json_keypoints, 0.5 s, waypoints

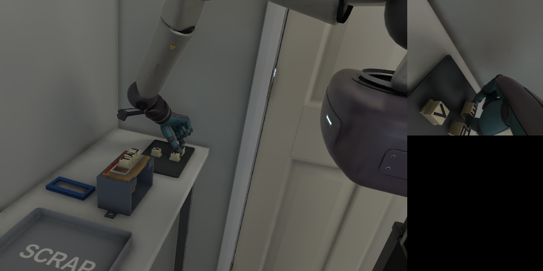R 485 -320 26, -47 -3 -88, 4 -100 0, 8, tips 15 30 124, 15 63 125, 6 44 71, -10 40 63, -21 40 56. Base. Camera 223 472 465, 22 -88 -42, -95 -29 12
{"arm": {"points": [541.6, -316.5, 132.0, 484.7, -305.4, 25.9, 486.0, -333.6, 26.1], "thumb": [15.1, 29.9, 124.2], "index": [15.4, 62.5, 125.3], "middle": [6.3, 43.8, 71.1], "ring": [-9.8, 40.2, 63.0], "little": [-20.9, 39.6, 56.3]}, "base": [0.0, 0.0, 0.000]}

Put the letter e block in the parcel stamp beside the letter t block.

{"arm": {"points": [544.0, -281.4, 202.6, 485.5, -290.1, 97.7, 491.0, -309.3, 98.1], "thumb": [16.0, 43.2, 120.5], "index": [17.2, 50.1, 121.7], "middle": [6.4, 44.0, 65.3], "ring": [-9.7, 41.0, 57.2], "little": [-21.3, 40.8, 52.2]}, "base": [-0.7, -0.5, 0.000]}
